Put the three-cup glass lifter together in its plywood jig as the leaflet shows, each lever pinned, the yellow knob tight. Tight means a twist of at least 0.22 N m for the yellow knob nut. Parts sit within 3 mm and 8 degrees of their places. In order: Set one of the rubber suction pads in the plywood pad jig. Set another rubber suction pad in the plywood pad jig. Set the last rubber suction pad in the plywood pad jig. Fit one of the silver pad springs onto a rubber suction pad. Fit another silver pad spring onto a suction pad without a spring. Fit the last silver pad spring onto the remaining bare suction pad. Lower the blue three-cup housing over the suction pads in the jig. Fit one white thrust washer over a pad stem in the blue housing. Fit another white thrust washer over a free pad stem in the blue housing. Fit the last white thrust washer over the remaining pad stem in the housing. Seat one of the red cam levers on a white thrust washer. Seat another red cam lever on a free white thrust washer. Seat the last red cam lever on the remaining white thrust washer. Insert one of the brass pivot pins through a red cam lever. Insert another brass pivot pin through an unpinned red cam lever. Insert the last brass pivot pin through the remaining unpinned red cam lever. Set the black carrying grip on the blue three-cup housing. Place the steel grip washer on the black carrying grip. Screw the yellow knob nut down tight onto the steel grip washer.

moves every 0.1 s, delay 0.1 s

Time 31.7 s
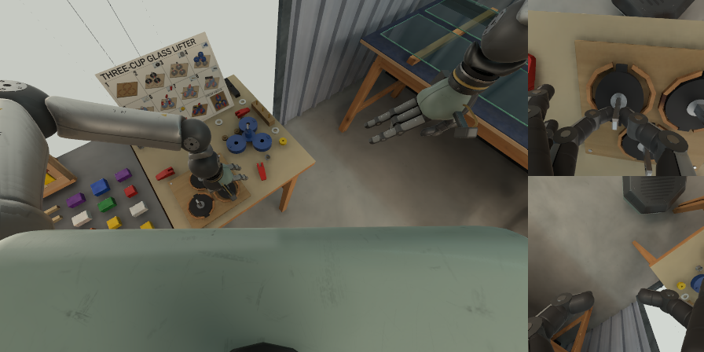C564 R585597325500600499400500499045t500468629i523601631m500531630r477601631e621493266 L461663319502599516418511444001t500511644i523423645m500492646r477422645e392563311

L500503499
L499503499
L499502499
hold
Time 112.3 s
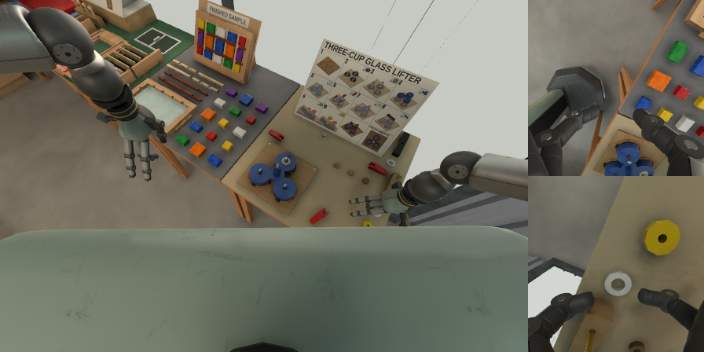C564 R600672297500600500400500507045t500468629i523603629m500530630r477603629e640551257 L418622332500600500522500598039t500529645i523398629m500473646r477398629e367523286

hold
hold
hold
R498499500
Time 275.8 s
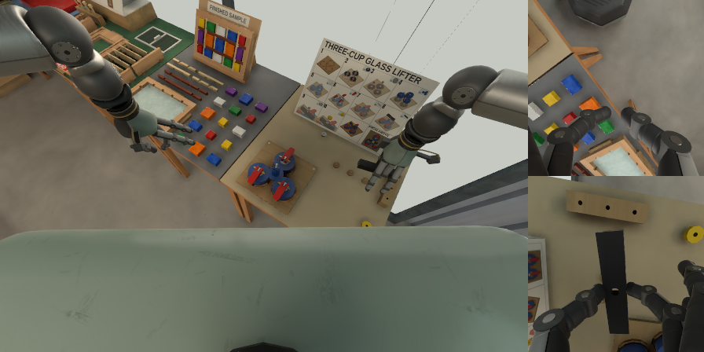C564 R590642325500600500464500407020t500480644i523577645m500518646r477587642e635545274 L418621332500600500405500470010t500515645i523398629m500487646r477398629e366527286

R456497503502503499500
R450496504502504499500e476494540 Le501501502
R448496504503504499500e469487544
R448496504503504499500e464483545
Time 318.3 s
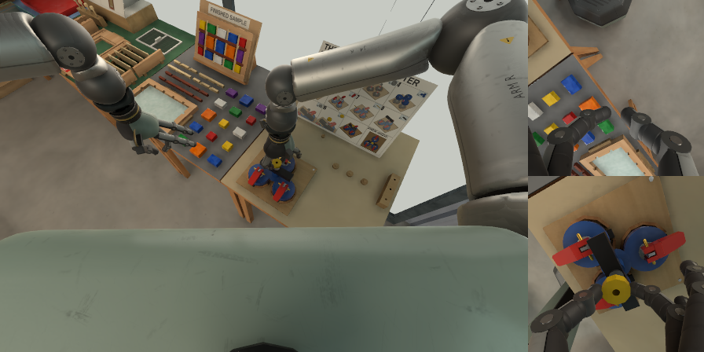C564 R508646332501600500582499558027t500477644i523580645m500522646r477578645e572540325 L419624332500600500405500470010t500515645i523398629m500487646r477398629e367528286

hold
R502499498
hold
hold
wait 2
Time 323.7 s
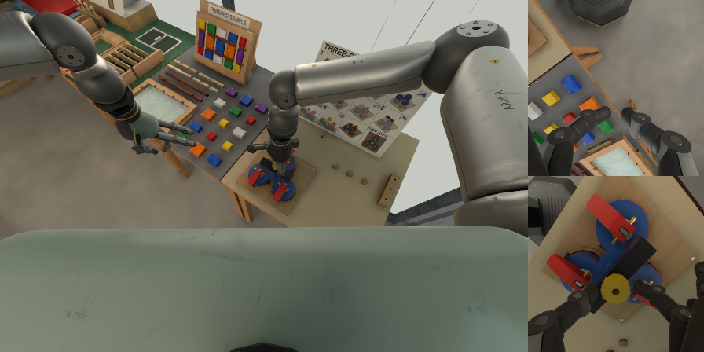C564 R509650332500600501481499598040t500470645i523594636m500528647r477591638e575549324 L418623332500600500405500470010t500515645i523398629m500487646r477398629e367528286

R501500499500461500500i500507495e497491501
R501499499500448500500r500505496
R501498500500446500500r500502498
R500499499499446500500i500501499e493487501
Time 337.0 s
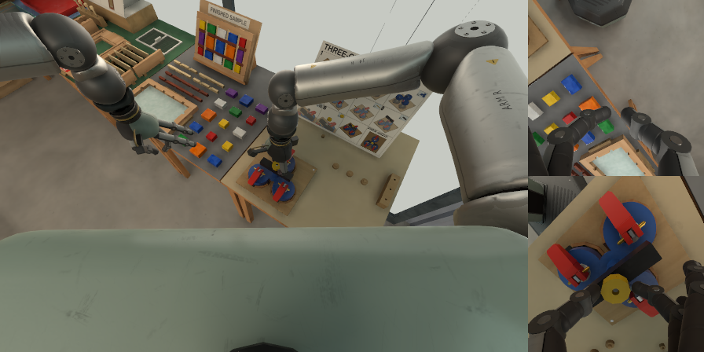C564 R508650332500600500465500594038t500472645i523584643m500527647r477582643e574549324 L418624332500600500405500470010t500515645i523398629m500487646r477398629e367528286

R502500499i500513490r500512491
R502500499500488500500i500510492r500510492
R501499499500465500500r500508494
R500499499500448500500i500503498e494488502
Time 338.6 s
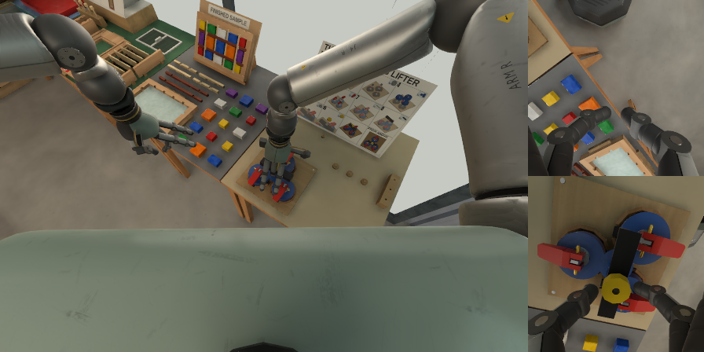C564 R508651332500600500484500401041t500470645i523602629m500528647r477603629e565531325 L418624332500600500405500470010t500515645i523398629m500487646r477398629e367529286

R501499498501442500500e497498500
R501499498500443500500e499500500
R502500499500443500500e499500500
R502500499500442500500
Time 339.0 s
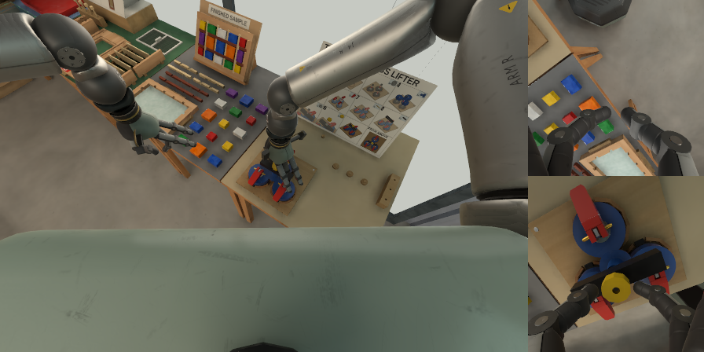C564 R508651332500600500566500425041t500470645i523602629m500528647r477603629e562527325 L419624332500600500405500470010t500515645i523398629m500487646r477398629e367529286

R502499498500443500500e498499500
R501499498500443500500e500502500
R502499499500442500500e500501500
R502499499500442500500
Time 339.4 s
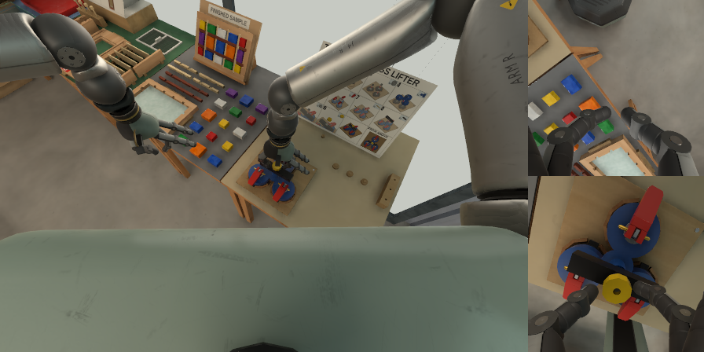C564 R508651332500600500600500491041t500470645i523602629m500528647r477603629e562526325 L419624332500600500405500470010t500515645i523398629m500487646r477398629e367529286

R502499499501444500500e498499500
R502499499501443500500t500504500m500496500
R502500499500443500500t500505500m500494500
R501499500500455499500t500505500
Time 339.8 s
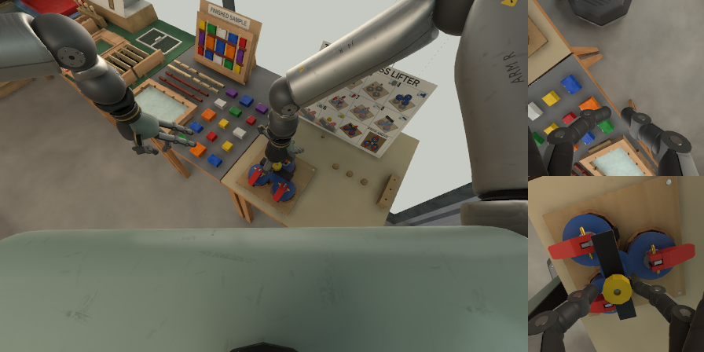C564 R509651332500600500564500577040t500470645i523602629m500528647r477603629e561524324 L419624332500600500405500470010t500515645i523398629m500487646r477398629e367529286

R500499499500479500500t500505500m500494500
Rt500505500m500494500
Rt500505500m500499500
Rt500502499m500496498
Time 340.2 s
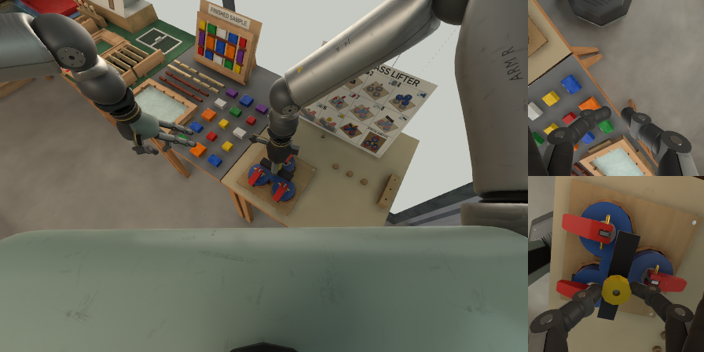C564 R509651332500600500527500596029t500476645i523602629m500523647r477603629e558522324 L419624332500600500405500470010t500515645i523398629m500487646r477398629e367529286

Rt500505498i500499501m500490496r500499501
R501500499500513500500t500508497i500495504m500484494r500495504
R501499498500536500500t500509497i500492506m500483494r500492506e513517503
R501499498500552500500e520525504
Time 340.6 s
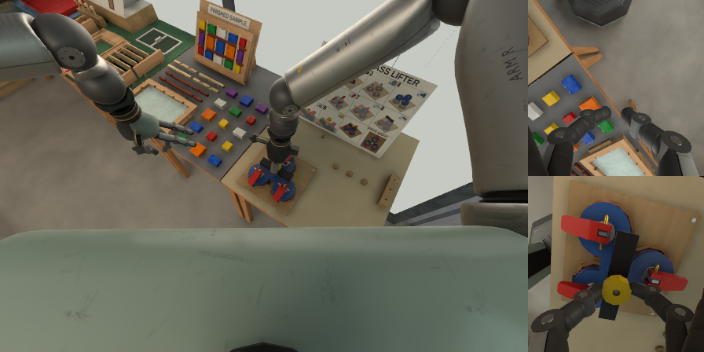C564 R508651332500600500534500594027t500477645i523601631m500522646r477601631e559522324 L419624332500600500405500470010t500515645i523398629m500487646r477398629e367529286

R501499498500557500500i500494505r500494505
R501499498500559500500i500493504r500493504
R500499498500558500500i500493504m500484495r500493504
R500499498501557500500i500493504r500493504
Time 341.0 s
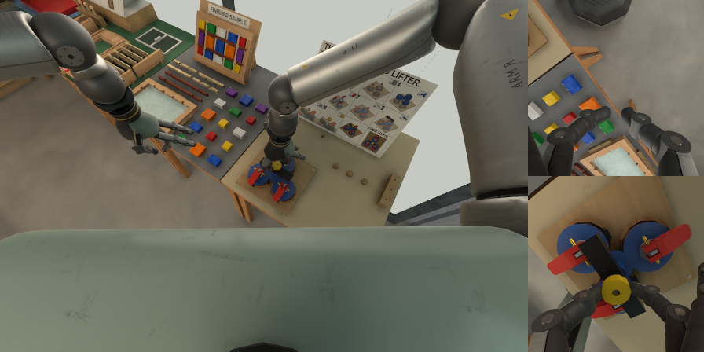C564 R508650332500600500588500548027t500477645i523594636m500521646r477594636e566531325 L419623332500600500405500470010t500515645i523398629m500487646r477398629e366528286

R500499498501558501500i500493504r500493504
R500499498500558501500
R500499499500558501500i500493504r500493504e506513500
R500499499500557500500t500509497i500494503r500494503
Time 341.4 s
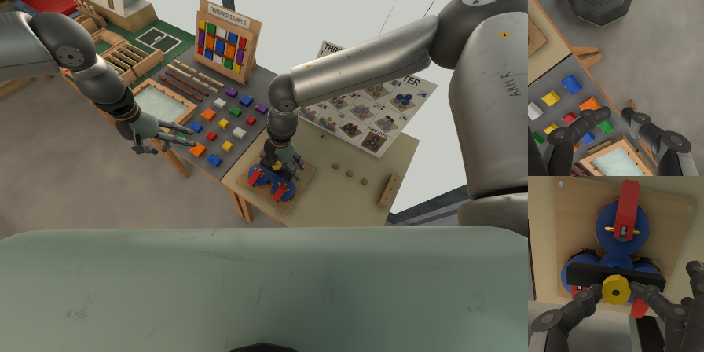C564 R508651332500600500589500454027t500477645i523584642m500521646r477584642e570539325 L418623332500600500405500470010t500515645i523398629m500487646r477398629e366528286

R499499499500557500500
R499499500500558500500e502511500
R500499500500558501500e503508500
R500499500501559501500
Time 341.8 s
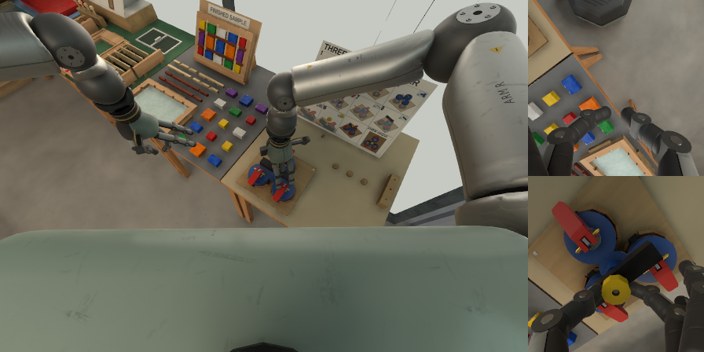C564 R508651332500600500523500403027t500477645i523578645m500521646r477578645e572544325 L418623332500600500405500470010t500515645i523398629m500487646r477398629e366528286

R500499500501558500500
R500499500500557500500e502510499
R501499500500558501500e503505499
R501499500501557501500e500498500
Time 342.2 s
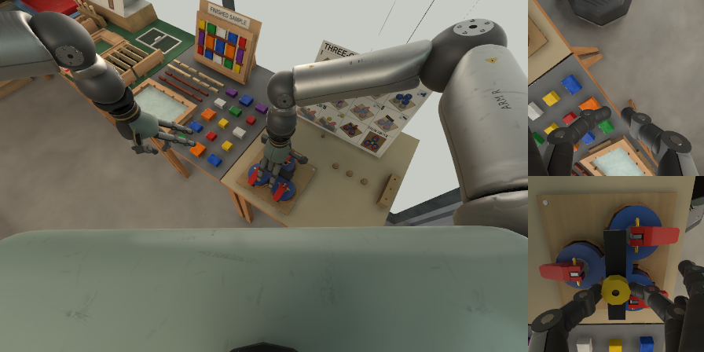C564 R508651332500600500439500421027t500477645i523578645m500521646r477578645e574549325 L418623332500600500405500470010t500515645i523398629m500487646r477398629e366528286

R501498500501557500500e500499500
R501499500500557500500e497497501
R502499500500558500500e500498500
R502498500500558500500
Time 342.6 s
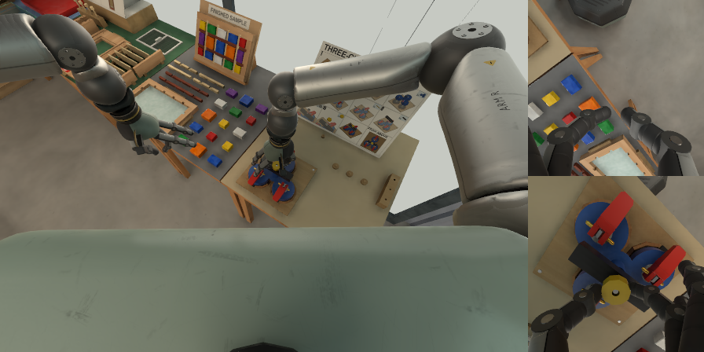C564 R508651333500600500401500484027t500477645i523578645m500521646r477578645e574549325 L418624332500600500405500470010t500515645i523398629m500487646r477398629e366529286

R502499499500557501500e501499500
R502499499500559501500t500505499m500492498
R502498498500557500500t500500501m500500501e503506499
R502499498500544500500t500499500m500501500
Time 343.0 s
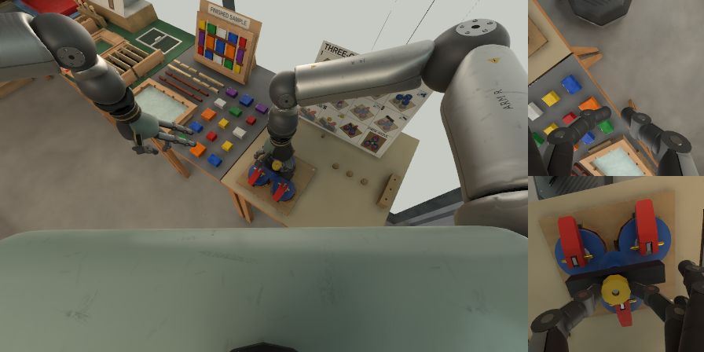C564 R508651333499600500432500573027t500477645i523578645m500521647r477578645e575549324 L419623332500600500405500470010t500515645i523398629m500487646r477398629e367528286

R502499498500522500500
Rt500499499m500500499
Rt500499499m500500499
R501500499t500495499i500502499m500504499r500502499
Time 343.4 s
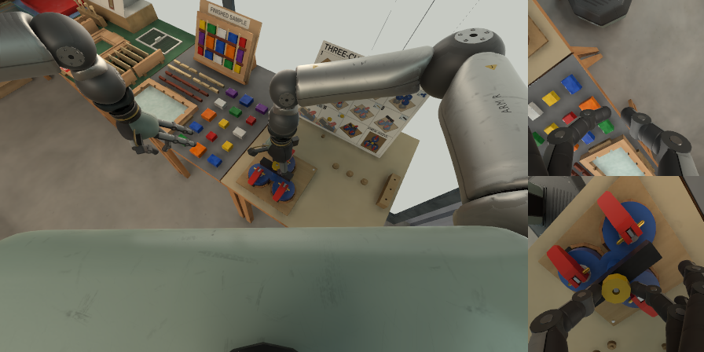C564 R509651332500600500467500594031t500475645i523578645m500524647r477578645e576551324 L418623332500600500405500470010t500515645i523398629m500487646r477398629e366528286

Rt500495500i500513493m500505499r500513493
Ri500516491m500504500r500514492
Ri500518488m500502500r500514492
R501499499500493500500i500513491r500513491
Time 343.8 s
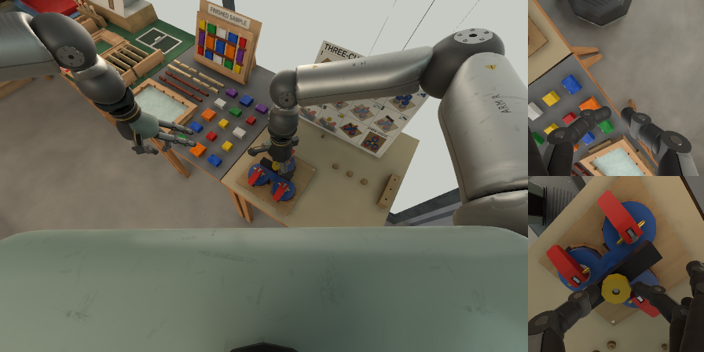C564 R509651333500600500467500594038t500471644i523585642m500527646r477585642e576551324 L418623332500600500405500470010t500515645i523398629m500487646r477398629e366529286

R501499499500472500500i500509493r500510492
R500499499501453500500i500505496e494489502
R500499499501445500500r500504497
R500499500500444500500e493485502
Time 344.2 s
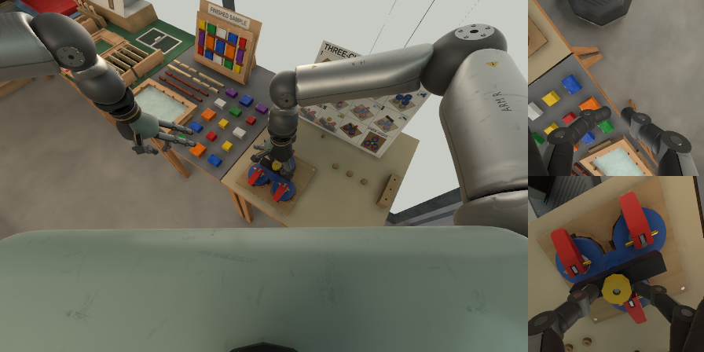C564 R509651333500600499442500581040t500470645i523601631m500528646r477599632e575549324 L418623332500600500405500470010t500515645i523398629m500487646r477398629e366528286

R500500500500443499500
R500499499500445500500
R501499499500445500500e494486501
R501499499500444500500
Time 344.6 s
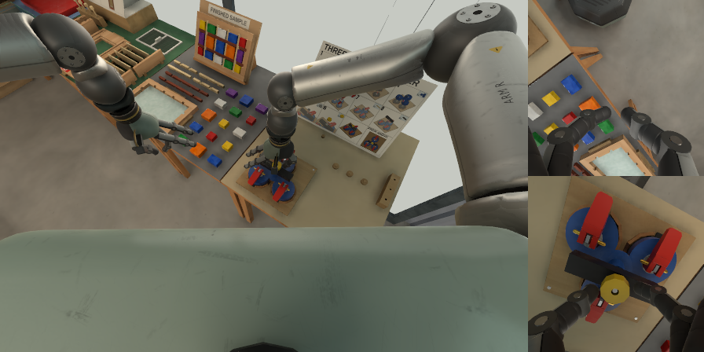C564 R508651333500600500400500500041t500470645i523602630m500528646r477602629e572543325 L419624332500600500405500470010t500515645i523398629m500487646r477398629e367529286

R500499499500445500500
R500499498500446500500e490487500
R500499498500445499500
R500499499500445499500
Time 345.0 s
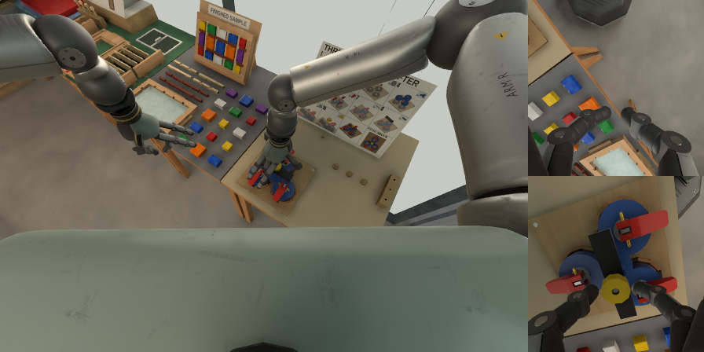C564 R508651333500600500434500425041t500470645i523602630m500528646r477603629e568536325 L418624332500600500405500470010t500515645i523398629m500487646r477398629e366529286

R500499498500444500500e489487500
R501500498500444500500
R501500498500444500500e489486499
R501500498500445500500e495493499
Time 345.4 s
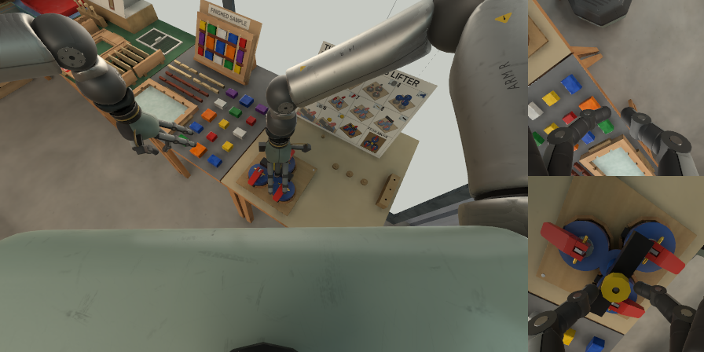C564 R508651333500600500501500400041t500470645i523602630m500528646r477603629e564531325 L419624332500600500405500470010t500515645i523398629m500487646r477398629e367529286

R501498498500445500500e497496499
R502498499500445500500e502502500
R502499499500444500500
R502500498500445500500e499501500
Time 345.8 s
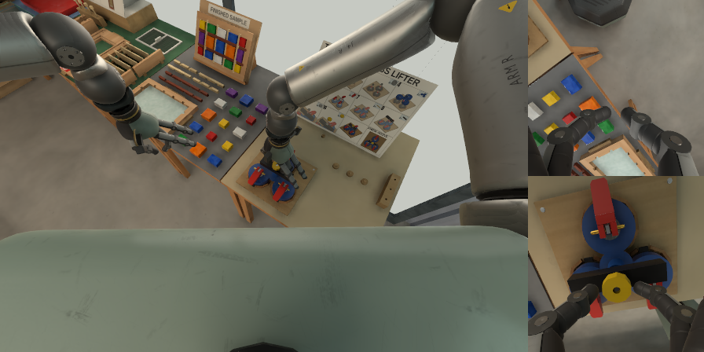C564 R508651332500600500582500442041t500470645i523602630m500528646r477603629e563528325 L419623332500600500405500470010t500515645i523398629m500487646r477398629e367528286

R501499499500444500500e499500500
R502500498500444500500e501502500
R502499499500445500500e501502500
R502500499500445499500t500502500m500498500e501503501
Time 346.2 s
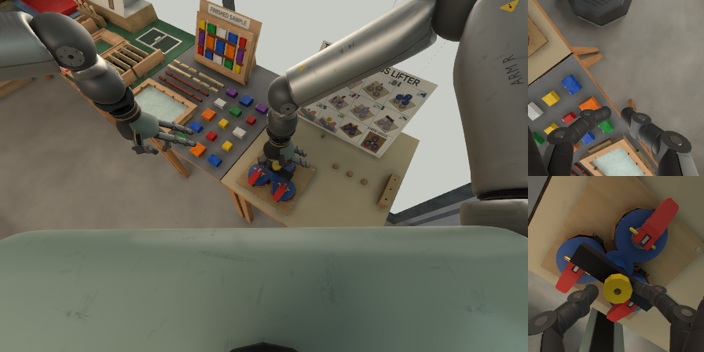C564 R508651332500600500597500523041t500470645i523602630m500528646r477603629e563527325 L419623332500600500405500470010t500515645i523398629m500487646r477398629e367528286

R502499500500445499500t500504500m500496500
R502500499500452500500t500504500m500496500
R501499499500472500500t500504500m500496500
R501499499500491500500t500504500m500496500
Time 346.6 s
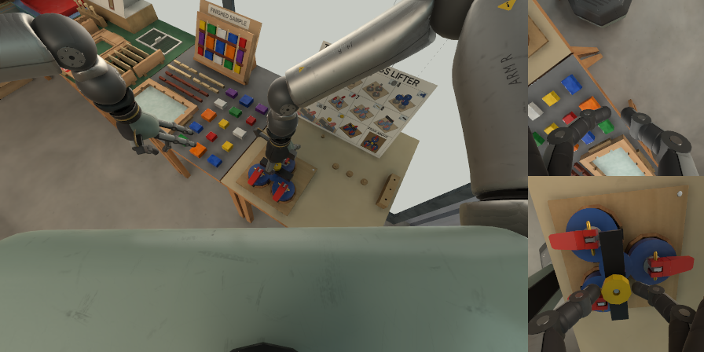C564 R508651332500600500552500585035t500473645i523602630m500525646r477603629e561526325 L418624332500600500405500470010t500515645i523398629m500487646r477398629e366529286

R501499499t500504500m500501500
Rt500504500m500501500
Rt500501500m500496499
R501499499500507500500t500509497i500498502m500483495r500496503
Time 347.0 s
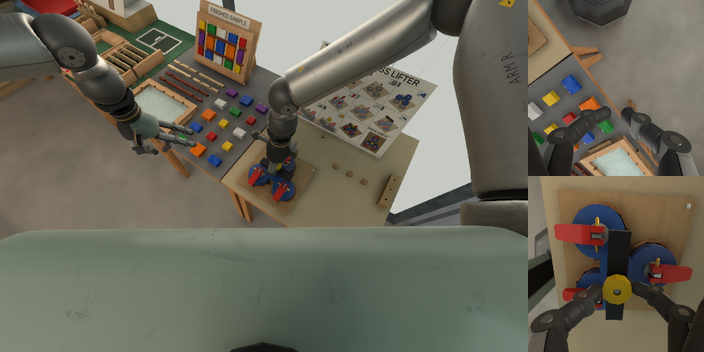C564 R508651332500600500545500589031t500477645i523602630m500526647r477603629e561525324 L419624332500600500405500470010t500515645i523398629m500487646r477398629e367529286

R501500499500527500500t500514495i500494505m500475491r500494505
R501501498500545501500t500514495i500493506r500494505
R500501498501552501500t500515494i500493505m500476490r500494505
R500501498500553500500t500517493i500494505m500473489r500494505
